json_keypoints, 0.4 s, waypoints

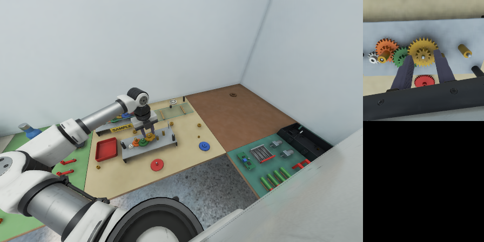R 684 -55 96, 0 0 -100, 12 -99 0, 35. Base. Camera 244 -35 593, 64 -31 -71, -43 -90 0
{"arm": {"points": [684.3, -55.8, 215.9, 680.7, -27.9, 96.0, 687.5, -82.9, 95.8]}, "base": [0.0, 0.0, 0.000]}

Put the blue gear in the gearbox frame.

{"arm": {"points": [650.2, -115.4, 255.2, 646.1, -83.8, 135.2, 654.2, -146.7, 135.1]}, "base": [0.3, -0.3, 0.000]}
